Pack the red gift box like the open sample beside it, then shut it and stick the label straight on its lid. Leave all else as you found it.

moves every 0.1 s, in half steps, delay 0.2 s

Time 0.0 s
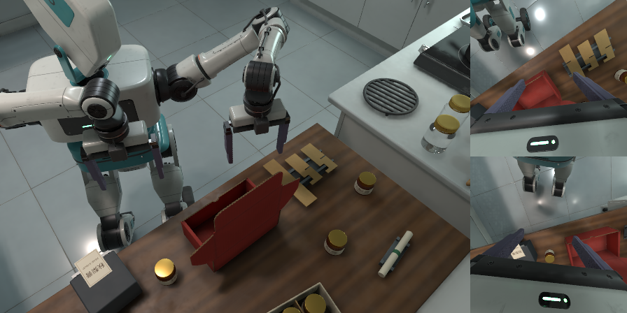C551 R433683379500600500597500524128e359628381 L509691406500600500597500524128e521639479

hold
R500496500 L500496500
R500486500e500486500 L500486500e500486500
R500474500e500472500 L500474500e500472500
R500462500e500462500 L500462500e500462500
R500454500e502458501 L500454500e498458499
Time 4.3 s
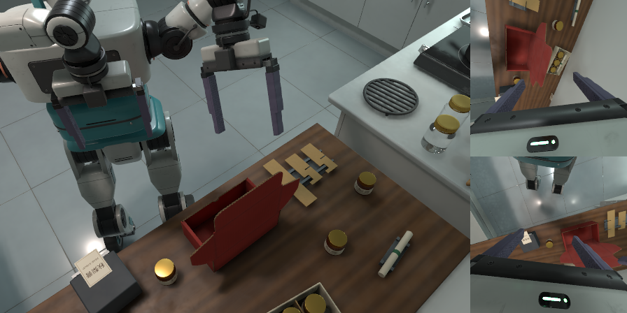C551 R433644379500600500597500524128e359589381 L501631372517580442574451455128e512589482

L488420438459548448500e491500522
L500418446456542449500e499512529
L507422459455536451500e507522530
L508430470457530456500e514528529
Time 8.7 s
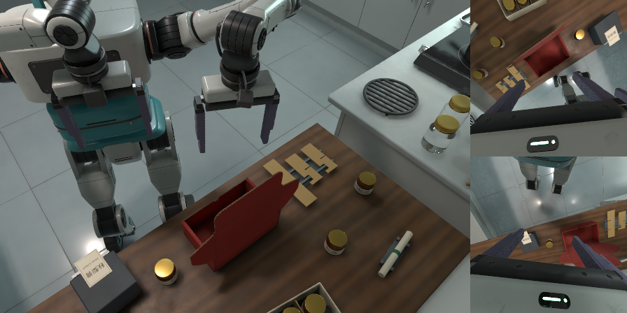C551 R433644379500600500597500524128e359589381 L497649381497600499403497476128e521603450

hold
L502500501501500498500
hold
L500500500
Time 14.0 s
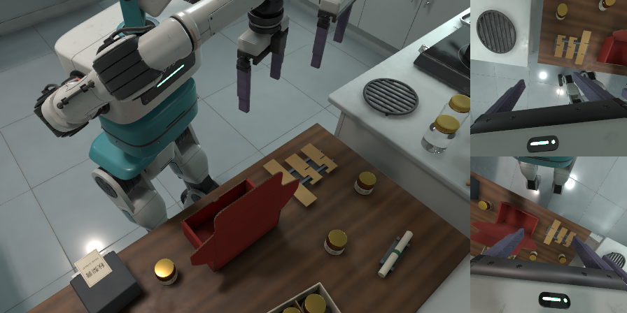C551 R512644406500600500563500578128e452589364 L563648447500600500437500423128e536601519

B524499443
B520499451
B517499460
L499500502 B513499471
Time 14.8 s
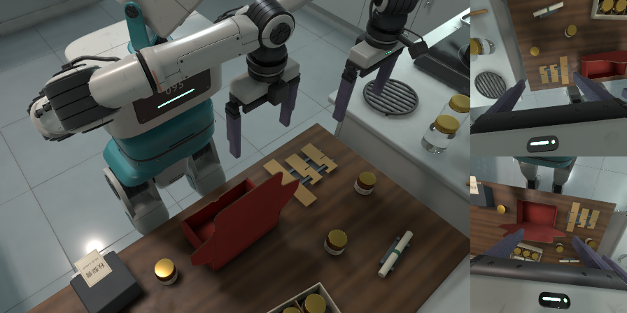C551 R510644380500600500578500562128e441589351 L568648409500600500422500438128e560602481

L500500500
hold
hold
hold
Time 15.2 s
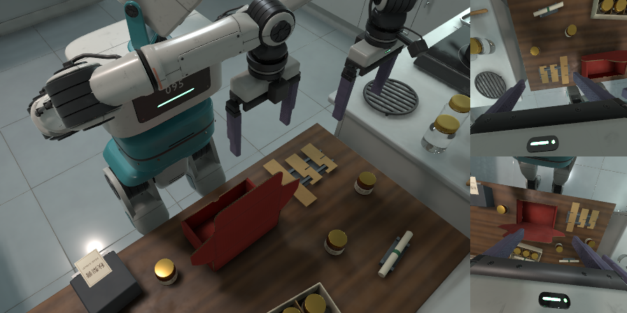C551 R510644380500600500578500562128e442589351 L568648410500600500422500438128e560602482

R517506493505500494482 L487518503502500501490
R535512484509500487460 L470540505504500504474
R552520472514500480460 L456566507508500506500
R563528467519500476460 L448582510510500507467
R565532468522500473460 L444592510509500509500
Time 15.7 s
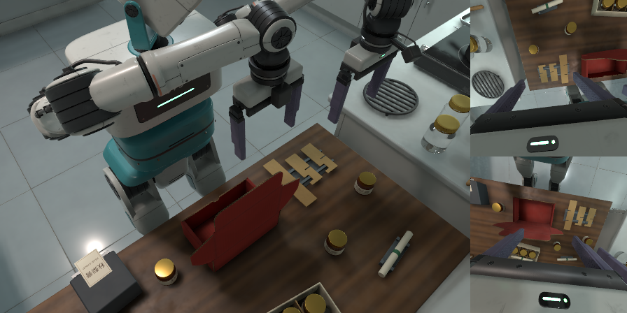C551 R517646377509599506577489562109e441592347 L563656411498600503422500438102e561604482

R560532469520500472460 L446592509509500509485e511520492
R555532474520500472460 L446592509511500510500e510514485
R552532477520500472460 L446592509511500510487e511516479
R549530477522500473460 L449594508509500509500e511520474
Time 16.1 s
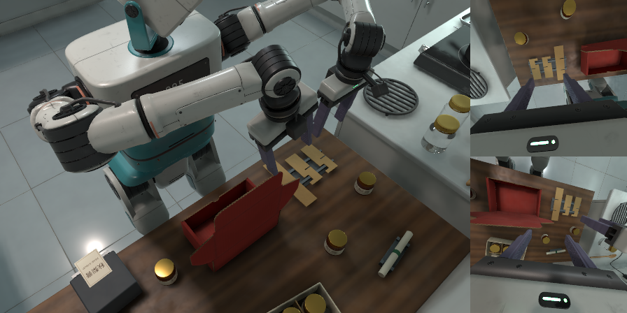C551 R528652371526594520574467559078e439603337 L552674413493599510422500438072e564609480

R547528481522500473477 L451594509509500509500e513528469
R546526487522500473500 L453594510509500509500e515532465
R544526493520500472500 L452594512509500509500e516542463
R536524500516502477500 L455594514510500507500e517552466
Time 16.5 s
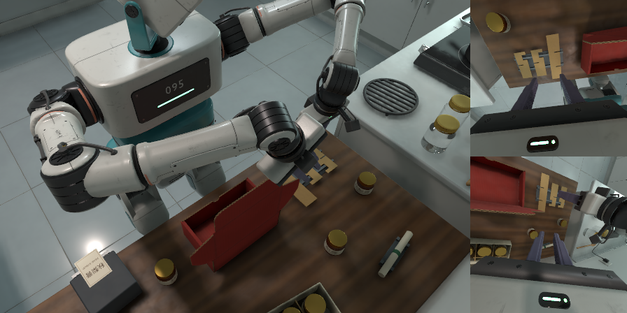C551 R540659367546581537563441551025e436616328 L540697415485597519422500438059e566614473

R524516505512502486500 L459592515510500507500
R511506505506500492500 L470576516505500507500
L482554513504498504500
L492528507
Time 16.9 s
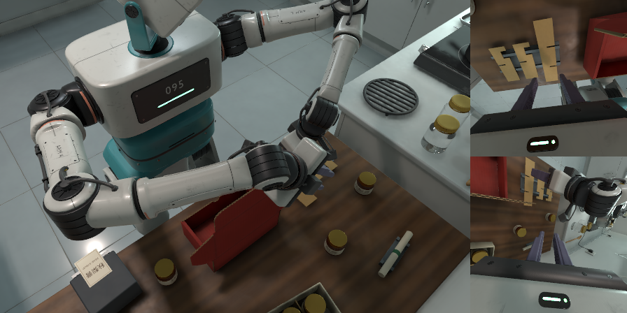C551 R546663367555571544556430544025e435624325 L532715418480595526421501438059e569624466

hold
L500500500
hold
L500500500
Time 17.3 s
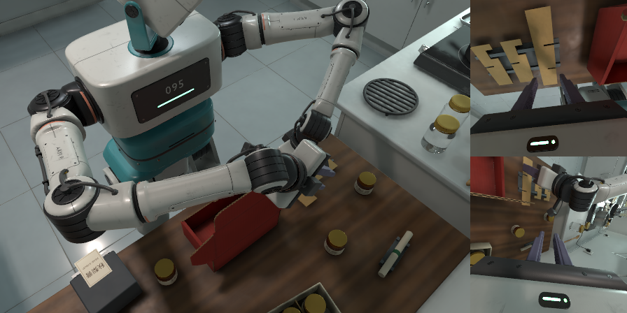C551 R546663367555571544555429544025e435624325 L530720419479594527422500437059e570626465

L496512503e502510501
L495524506e504526504
L494534508500502500500e504530500
L493538510
L494530508
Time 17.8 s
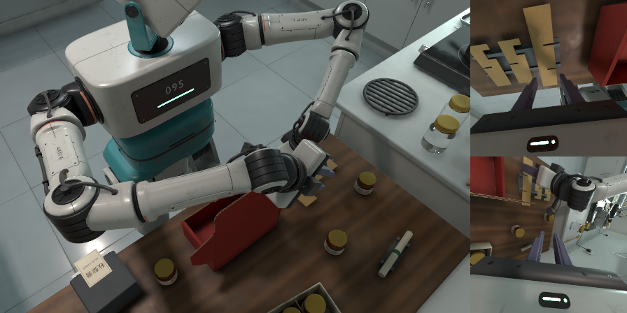C551 R546663367555571544555429544025e435624325 L529724420479594527422500438059e570630465

L496520504
hold
hold
L500500500
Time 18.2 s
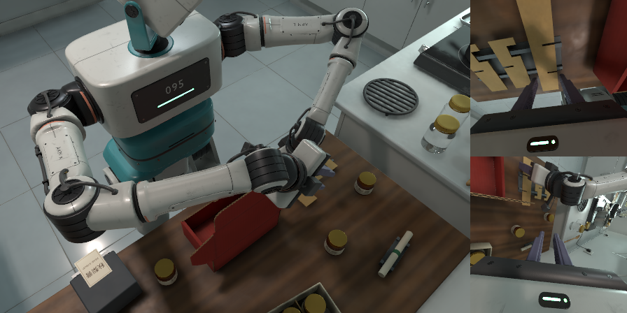C551 R546663367555571544555429544025e435624325 L528730422479594527421500438059e570632464

L500500500500500500478
hold
hold
hold
hold
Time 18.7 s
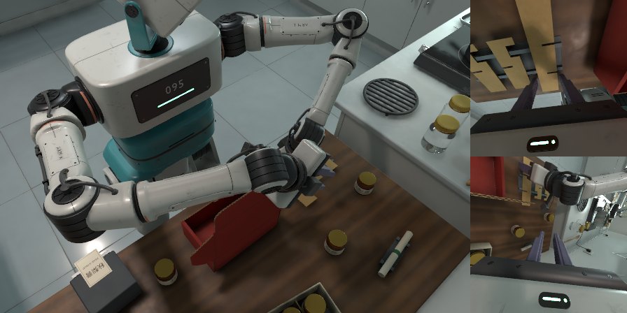C551 R546663367555571544555429544025e435624325 L528730422479594527421500438046e570632464

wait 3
L500488500
L501472498499500502500
L504450493494500508500
L507430486488500514500
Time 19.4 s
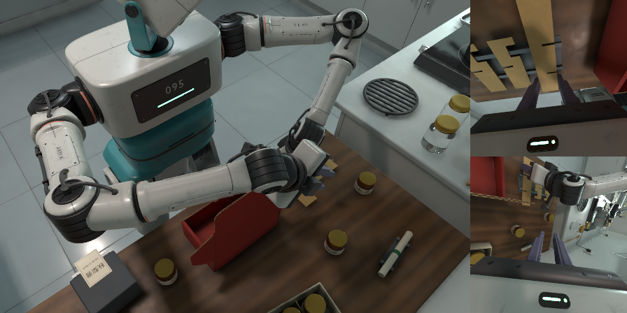C551 R546663367555571544555429544025e435624325 L528728421479594527421500438045e570631465

L511416479483500521500
L515410474479500523500
L519408471478500527500e491488554
L521410470480500528500
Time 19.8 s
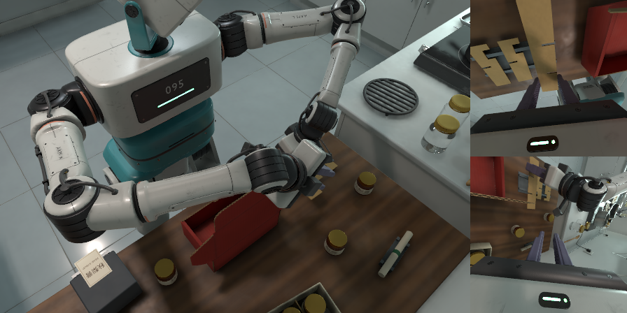C551 R546663367555571544555429544025e435624325 L530712418468593517422485439045e569629478

L522412469480500528500
L520414463480500528500
L516418454480500528500
L509424446480500528500
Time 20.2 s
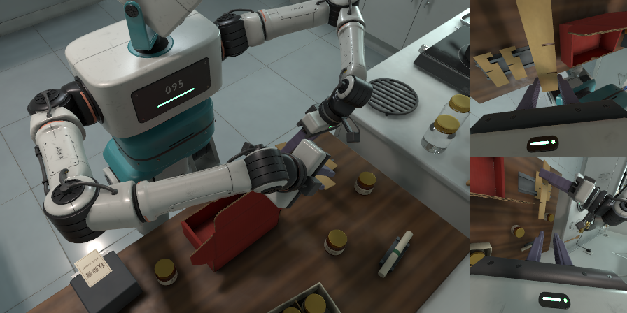C551 R546663367555571544555429544025e435624325 L535692411450586502428459444045e568628485

L496430440480500528500
L485438437482500527500
L479458452486500520500
L481476471491498513500
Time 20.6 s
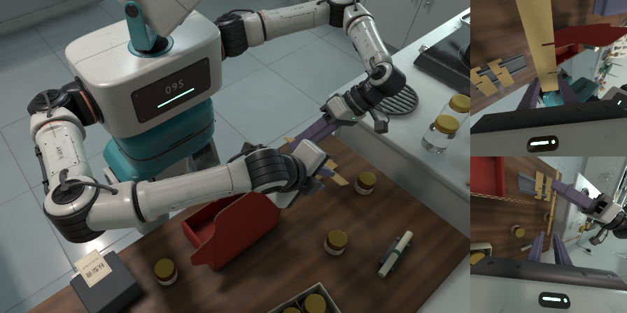C551 R546663367555571544555429544025e435624325 L535676399433573490439437452045e569627479

L488488488494498508500
R502500501 L496496496
hold
hold
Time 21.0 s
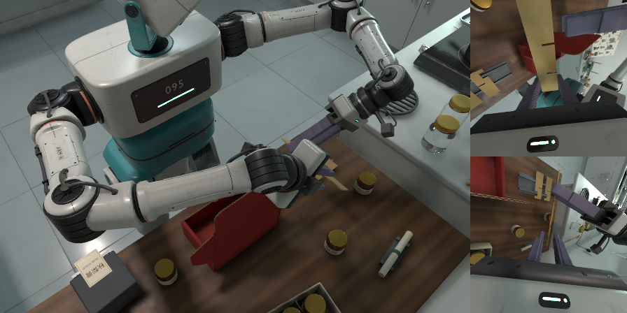C551 R546663367555571544555429544025e435624325 L532671393426566485445429456045e569628478

R508510506504500497500
R517522515505500494500
R529536523504500496500
R534540526
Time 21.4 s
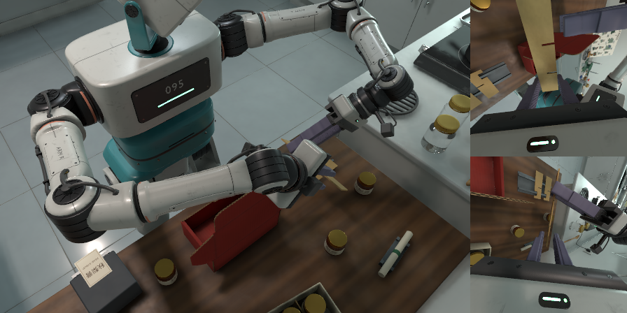C551 R547665368556569545554428543025e436627325 L532671393427566485445429456045e569628478

R528530520
R516518512
R506508505
hold
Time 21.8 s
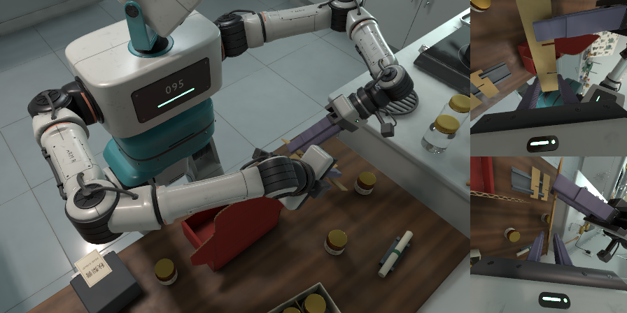C551 R553672373557568546553427542025e441631328 L532671393427566485445429456045e569628478

hold
R500500500500500500475
hold
hold
hold
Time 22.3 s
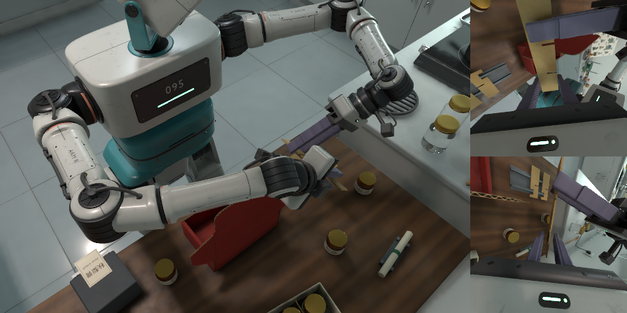C551 R554672373557568546553426542025e441631328 L532671393427566485445429456045e569628478

hold
hold
L500500500
hold
hold
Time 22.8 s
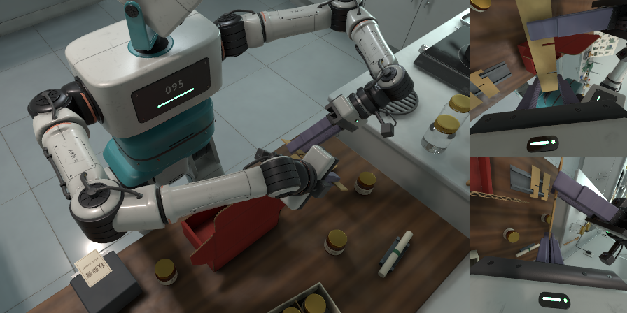C551 R554673373557568546553427543002e442631328 L532671393427567485445429456045e569628478

L500500500500500500513
hold
hold
hold
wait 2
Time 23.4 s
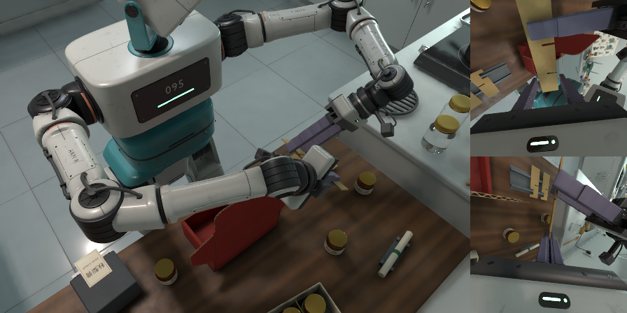C551 R554672373557568546553426542002e441631328 L532671393427567485445429456058e569628478

L506494501
L516486504e498488499
Re497490501 L524480505496506498500
L527480509490514493500
R491492500500506504500 L526488511486522488500
